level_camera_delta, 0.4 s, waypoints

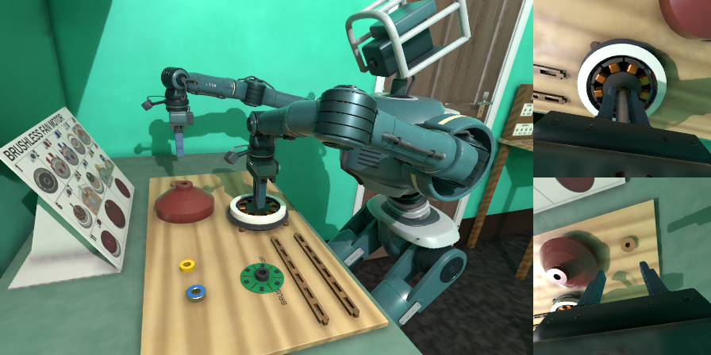R -254 291 910, 0 100 -1, -29 1 96, 60. L -3 370 740, 0 100 0, -31 0 95, 23. Base. Camera 431, 2 38 93, 100 -5 0

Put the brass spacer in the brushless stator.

R500500500 L500501500500500500511 B500500500
